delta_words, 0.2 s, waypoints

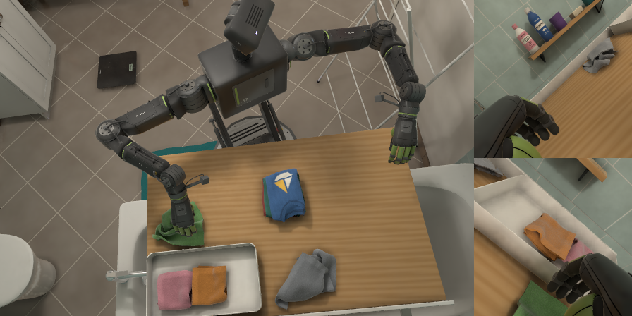R -307 1310 288, 1 100 -6, 13 -6 -99, 46, tips 15 16 125, 21 77 125, 4 77 126, -13 78 122, -28 80 109. L 415 1263 504, -8 93 -37, 20 37 90, 46, tips 15 -16 124, 21 -77 125, 4 -77 125, -13 -77 122, -28 -79 110. Base. Camera 2248, -10 92 38, 99 11 0

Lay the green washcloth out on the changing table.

R left 1 down 21 away 7 tipaway 0 open 1t500500500i500500500m500500500r500500500l500500500 L right 0 tipaway 0 open 1t500501500i500499500m500499500r500499500l500500500 B500500500
